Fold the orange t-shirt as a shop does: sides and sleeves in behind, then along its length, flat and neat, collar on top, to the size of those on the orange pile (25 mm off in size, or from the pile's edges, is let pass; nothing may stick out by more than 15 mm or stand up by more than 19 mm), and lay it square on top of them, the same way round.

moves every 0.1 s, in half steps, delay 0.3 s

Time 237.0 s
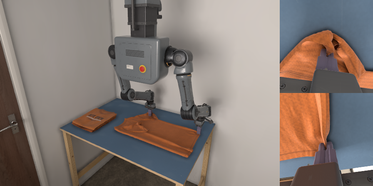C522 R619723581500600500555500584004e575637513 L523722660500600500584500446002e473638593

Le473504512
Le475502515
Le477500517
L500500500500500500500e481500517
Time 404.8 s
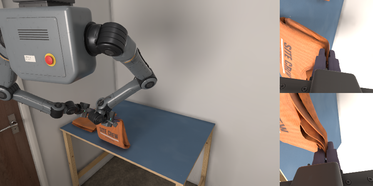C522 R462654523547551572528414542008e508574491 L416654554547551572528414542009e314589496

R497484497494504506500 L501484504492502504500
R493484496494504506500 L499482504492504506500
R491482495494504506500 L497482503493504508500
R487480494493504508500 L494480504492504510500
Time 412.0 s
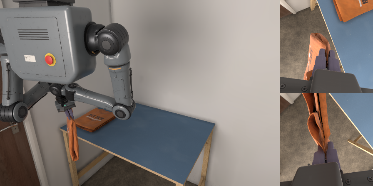C522 R396635494506596528590482540008e478601458 L373635546505596528590483539009e352597443

hold
R500500500500500500500
hold
hold
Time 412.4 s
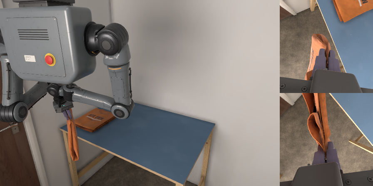C522 R394635494506596529591483538008e477601459 L372635546506596529591483537009e355597443

hold
hold
hold
hold
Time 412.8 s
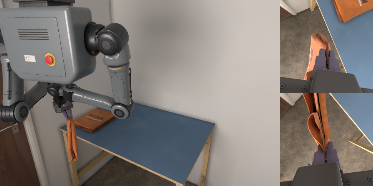C522 R394635494506596528591483538008e477601459 L373635546506596529591483537009e354597443

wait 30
B502500502
B509499507
B518497513
L501498503 B526496519
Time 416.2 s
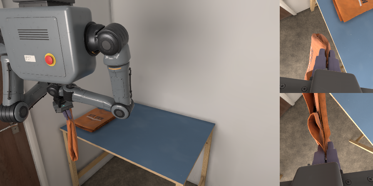C522 R394635494506596528591483538008e477601459 L372635546506596529591483537009e354597443

B534495525
B542494531
B549494536
B554494540
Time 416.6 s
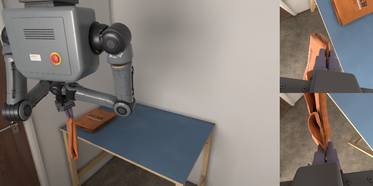C522 R396635501505596529589483543008e481601473 L372635551505596529589483541009e360597449

B559493544
B563493547
B565493549
B567492550
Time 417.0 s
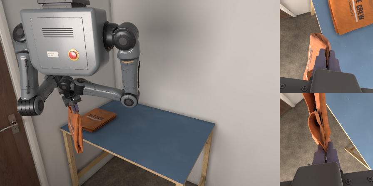C522 R399635519502596529583483552008e487601503 L369635567502596529584483551009e369597465

B568492550
B567492549
B564493548
B562493546
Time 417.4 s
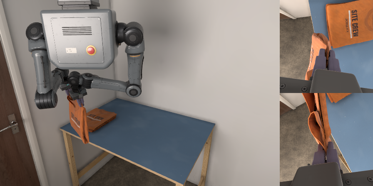C522 R399635544497596529574483565008e489601542 L363635586497596529575483564009e379597486

B558493543
B553494540
B547495535
B540495530
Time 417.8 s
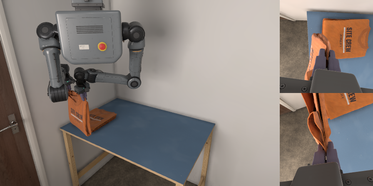C522 R396635568493596528564483575008e486601578 L354635604493596528565483574009e385597507

B532495524
R500500497 B524496518
B516498512
B508499506
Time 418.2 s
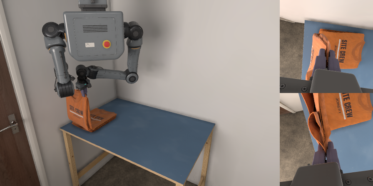C522 R392635584490596527556483581008e480601601 L346635616490596528557483580008e387597521

hold
hold
hold
hold
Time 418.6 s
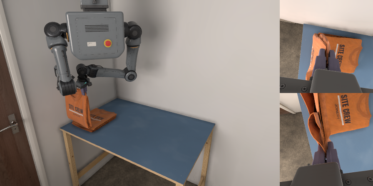C522 R390635589489596527553483583008e479601607 L344635619489596527554483582008e387597524

hold
hold
hold
hold
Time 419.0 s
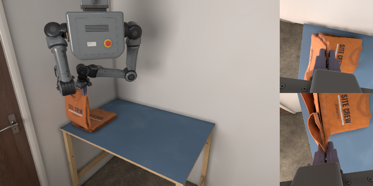C522 R391635588489596527554483583008e479601606 L344635619489596527555483582008e387597524

hold
hold
hold
hold
